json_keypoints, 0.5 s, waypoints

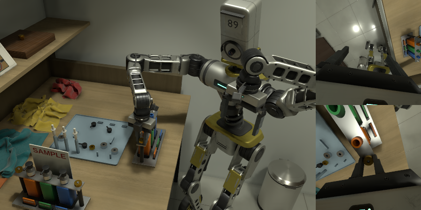R 441 -161 146, 0 0 -100, -36 93 0, 27. L 370 236 443, 0 0 -100, 0 -100 0, 110. Base. Camera 1058 590 977, -57 -61 -55, -74 67 4
{"right": {"points": [441.1, -161.0, 266.4, 449.0, -182.8, 146.3, 432.3, -139.1, 146.4]}, "left": {"points": [369.6, 235.7, 563.0, 369.8, 170.6, 443.1, 369.7, 300.6, 443.0]}, "base": [0.0, 0.0, 0.000]}

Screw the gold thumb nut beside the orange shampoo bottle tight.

{"right": {"points": [440.9, -160.0, 266.3, 429.2, -174.9, 146.4, 452.1, -146.3, 146.2]}, "left": {"points": [369.6, 235.7, 563.0, 369.7, 170.6, 443.1, 369.7, 300.6, 443.0]}}
